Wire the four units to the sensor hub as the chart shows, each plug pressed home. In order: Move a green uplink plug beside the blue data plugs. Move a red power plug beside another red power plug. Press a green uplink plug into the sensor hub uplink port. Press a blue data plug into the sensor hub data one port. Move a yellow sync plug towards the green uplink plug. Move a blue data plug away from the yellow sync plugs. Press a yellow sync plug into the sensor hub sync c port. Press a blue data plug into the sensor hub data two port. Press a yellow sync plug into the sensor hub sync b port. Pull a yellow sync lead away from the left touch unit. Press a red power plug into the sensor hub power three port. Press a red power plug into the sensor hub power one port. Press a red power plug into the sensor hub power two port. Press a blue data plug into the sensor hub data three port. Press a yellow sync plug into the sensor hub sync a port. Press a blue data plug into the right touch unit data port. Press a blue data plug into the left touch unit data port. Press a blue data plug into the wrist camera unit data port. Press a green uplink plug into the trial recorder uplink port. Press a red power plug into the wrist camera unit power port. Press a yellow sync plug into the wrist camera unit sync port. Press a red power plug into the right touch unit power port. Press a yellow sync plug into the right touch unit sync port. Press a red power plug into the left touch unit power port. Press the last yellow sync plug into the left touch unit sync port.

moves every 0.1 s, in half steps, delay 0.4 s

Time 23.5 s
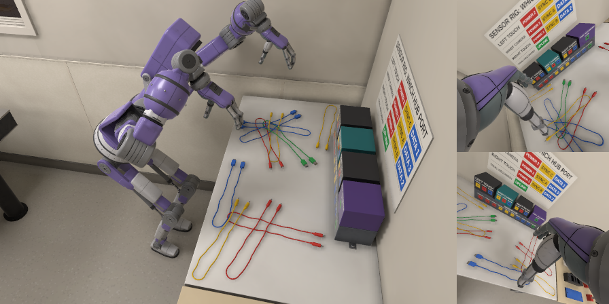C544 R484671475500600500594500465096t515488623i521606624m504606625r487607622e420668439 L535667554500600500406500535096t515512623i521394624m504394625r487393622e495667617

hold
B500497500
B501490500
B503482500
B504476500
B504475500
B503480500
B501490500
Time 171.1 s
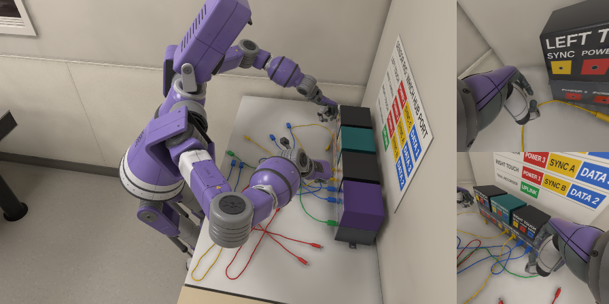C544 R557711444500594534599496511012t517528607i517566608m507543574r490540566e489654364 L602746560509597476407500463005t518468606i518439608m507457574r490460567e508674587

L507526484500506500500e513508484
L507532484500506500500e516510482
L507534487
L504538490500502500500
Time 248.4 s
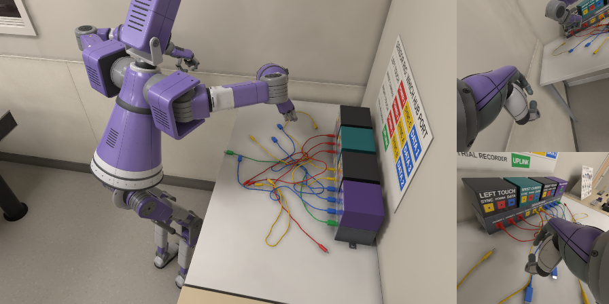C544 R556733547535592514537499407011t517528607i517565608m507543574r490540566e530661493 L444710617519598502403519483007t517469606i518437608m506457574r490460566e336663613

R455506384500436503500
R456506386500438503500e374534295
R459506383499438501500e336514314 Le500502500
R462506380497436500500
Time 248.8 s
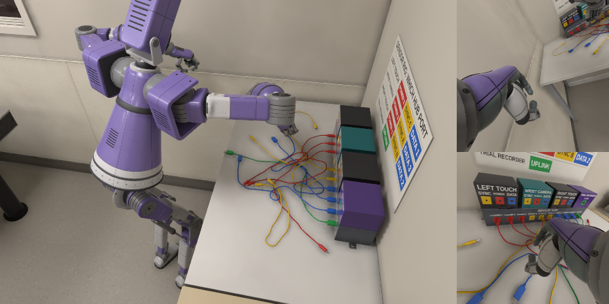C544 R549734527526593525571499430011t517528607i517565608m507543574r490540566e528661466 L444711617519598502403519483007t517469606i518437608m506457574r490460566e336663613

R463510387499436499500
R464516388499436499500e349436431
R472526404499444499500e397442465
R479534425499452499500e448458487
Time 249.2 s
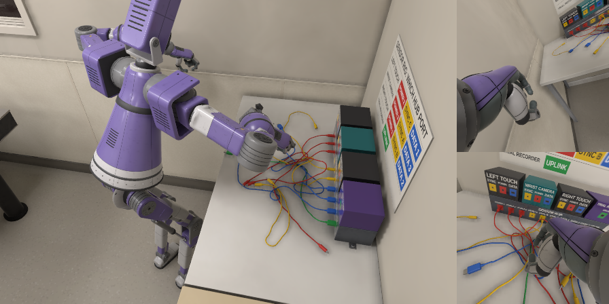C544 R538736501508594533597501474011t517528607i517565608m507543574r490540566e494665418 L444710617519598502403519483007t517469606i518437608m506457574r490460566e336663613

R489538452499466501500e486482497
R494536472499478501500e503500500
R499522490
R500508497500498500500
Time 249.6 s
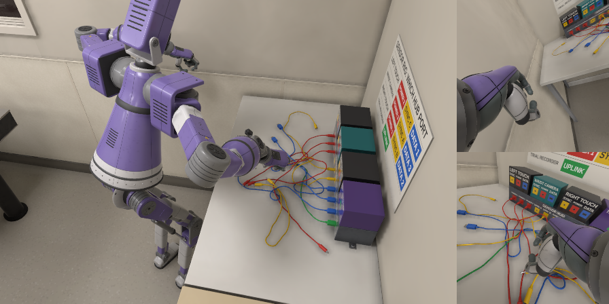C544 R530740481495594533599500517011t517528607i517565608m507543574r490540566e472654409 L443711617519598502403519483007t517469606i518437608m506457574r490460566e336664613

R500502500
hold
hold
R499506504
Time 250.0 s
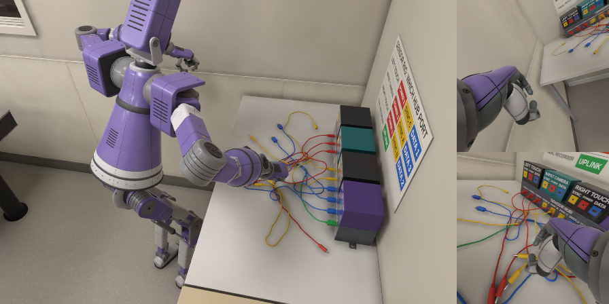C544 R529745475490595531595500530011t517528607i517565608m507543574r490540566e472654408 L444710617519598503403519483007t517469606i518437608m506457574r490460566e336663613

R497514511
R494522517500502500500e492546497
R493530521e487560496
R493534518500502500500e493554499
R496536513e494548500
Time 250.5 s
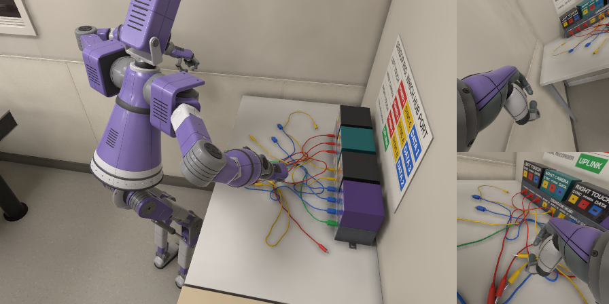C544 R528747476490595531595500530011t517528607i517565608m507543574r490540566e472657408 L444710617519598503403519483007t517469606i518437608m506457574r490460566e336663613

R497534506e493542501
R499526501e494532503
R500518500e497522503
R500512500e499512501
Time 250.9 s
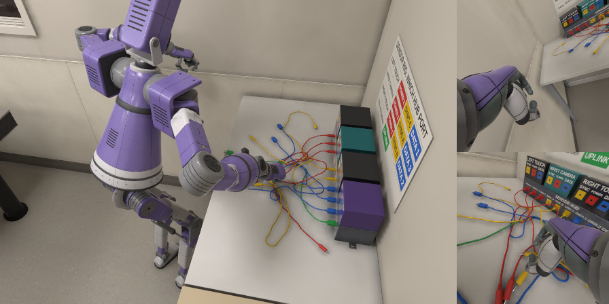C544 R527753480491595531596500529011t517528607i517565608m507543574r490540566e470668408 L444710617519598503403519483007t517469606i518437608m506457574r490460566e336664613

hold
Rt498500500
hold
Rt497501500
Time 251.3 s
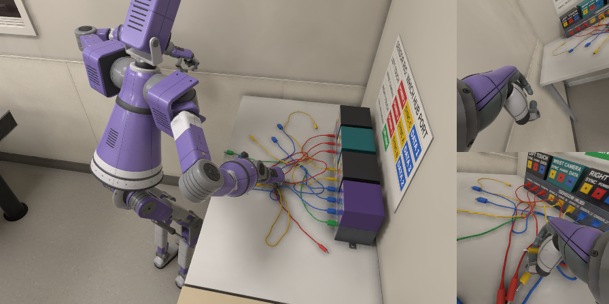C544 R527757481491595531596500529011t519528606i517565608m507543574r490540566e470672408 L444710617519598503403519483007t517469606i518437608m506457574r490460566e336664613

hold
hold
Ri500499500
R501508496501502499500t498505500i500495500
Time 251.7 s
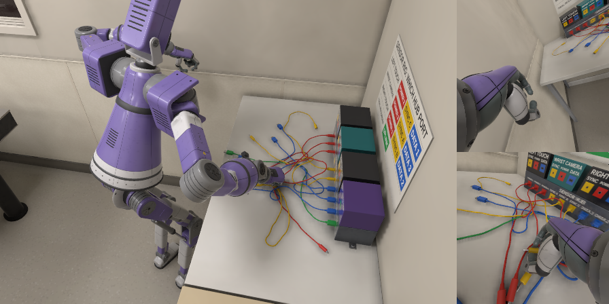C544 R527757481490595531596501529011t519529606i517565608m507543574r490540566e470672408 L444711617519598503403519483007t517469606i518437608m506457574r490460566e336664613

R503506497501504499500i501495500
R503506497500504497500t499505500i501495500
R503506497500502497500i500495500
Rt498503500i500495500
Ri501495500
R500500497t498503500i501494500
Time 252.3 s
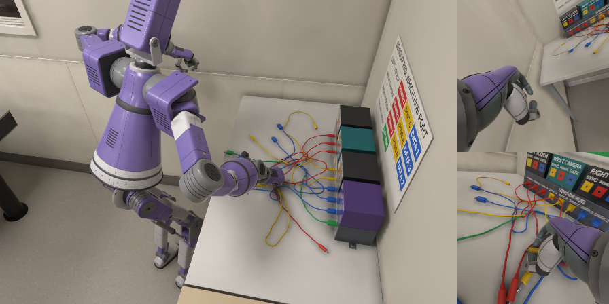C544 R527757481490594531596501527007t519530607i518562608m507543574r490540566e470672408 L443711617519598503403519483007t517469606i518437608m506457574r490460566e336664613

R500494497t499504498i501495497m500500499
R500480500t501514492i503486491m500500497r500501498
R500468500t502519489i504483487r500500497
R500464500t501514492i503486491m500500497
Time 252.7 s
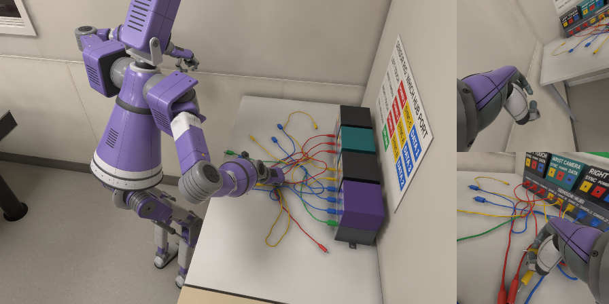C544 R527757481491595531596501526002t519533607i518557609m507543574r490540566e469673408 L444710617519598503403519483007t517469606i518437608m506457574r490460566e336664613

R500466500t500512494i502488493m500500497r500500497
R500478500t500512493m500500497r500500497
Rm500500497
Rm500500497r500500497
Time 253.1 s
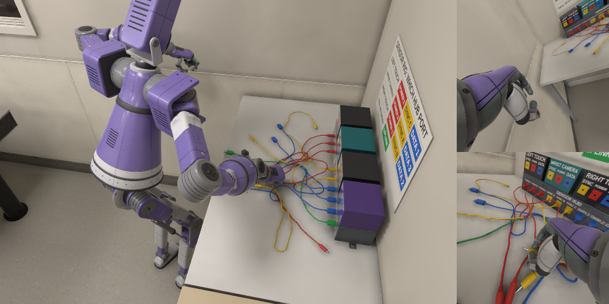C544 R528754480491595531596500526000t519534607i519556608m507543572r490541564e468671408 L444710617519598503403519483007t517469606i518437608m506457574r490460566e336664613

hold
Rt502512493i497488492m500500497r500501497
Rt501509496i499492496m500500497
Rt502512494i500490494
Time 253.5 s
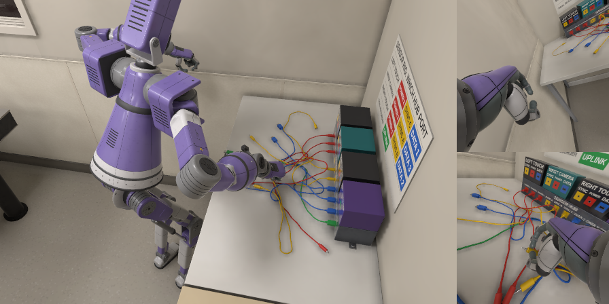C544 R527749480491595531596500527000t517534607i524555609m507543568r490540560e468667407 L444710617519598503403519483007t517469606i518437608m506457574r490460566e336664613

Rt502515492i501487492m500501498r500501499
Rt503518489i503484488
Rt504521486i504482486m500501499r500501499
Rt505522484i505481484m500501499r500501499
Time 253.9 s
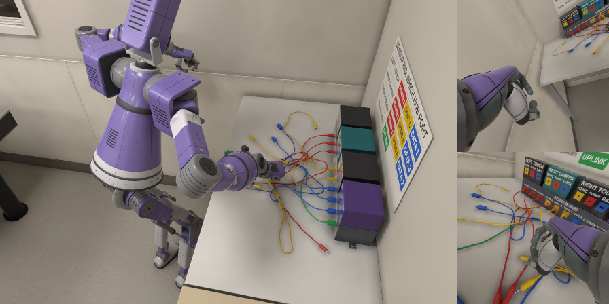C544 R527749480491595531596500527000t517540604i521549606m507543565r490541557e468667407 L444710617519598503403519483007t517469606i518437608m506457574r490460566e336664613

Rt504521486i504482486m500501498r500501498
R500488492500498500500t504516488i504487488m500501500r499500500
R501472479500496500500t502504495i501499496m500498503r500498504
R503474472500496500500t501491500i499513500m500498507r500496507
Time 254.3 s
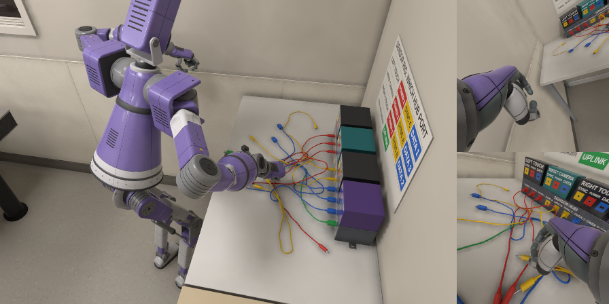C544 R527749480491595531596500527000t517540605i520549607m507544563r490542556e468667407 L444710617519598503403519483007t517469606i518437608m506457574r490460566e336664613

R501490473500496500500t500486503i498517502m500499510r500498509
R501502482500496500500t500486504i498515503m499500509r500500507
R501504490t500492501
Rt500498499r500500502
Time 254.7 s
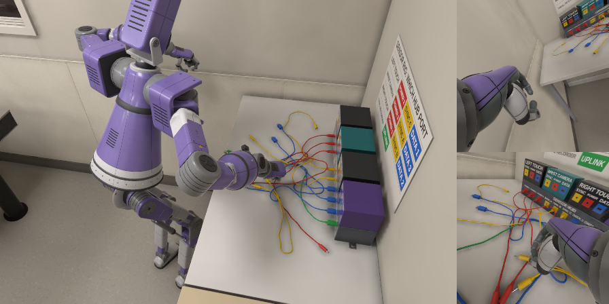C544 R528747478491595531596500528000t517541605i520550606m507545563r490542556e468662407 L444710617519598503403519483007t517469606i518437608m506457574r490460566e336664613

R500500500i499500500m500500501
Rt500501500
Ri500499500
hold
